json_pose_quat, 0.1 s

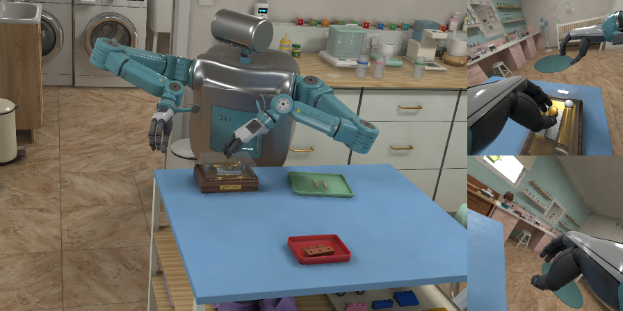R 559 -157 938, 49 13 -86, 87 -13 47, 41, tips 15 19 124, 24 75 125, 6 75 126. L 455 48 923, -18 -45 -88, -94 35 1, 18, tips 15 -28 124, 23 -62 126, 6 -59 125. Base. Camera 2238 413 1680, -90 -18 -39, -23 97 9
{"right": {"position": [0.559, -0.157, 0.938], "rotation": [0.120, 0.714, 0.650, 0.231], "gripper": 0.041, "thumb": [0.015, 0.019, 0.124], "index": [0.024, 0.075, 0.125], "middle": [0.006, 0.075, 0.126]}, "left": {"position": [0.455, 0.048, 0.923], "rotation": [0.207, 0.555, -0.794, 0.138], "gripper": 0.018, "thumb": [0.015, -0.028, 0.124], "index": [0.023, -0.062, 0.126], "middle": [0.006, -0.059, 0.125]}, "base": [0.000, 0.000, 0.000]}

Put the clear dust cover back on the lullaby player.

{"right": {"thumb": [0.014, 0.019, 0.124]}, "left": {"position": [0.459, 0.056, 0.940], "gripper": 0.033, "thumb": [0.015, -0.020, 0.124], "index": [0.023, -0.072, 0.126], "middle": [0.006, -0.070, 0.125]}}
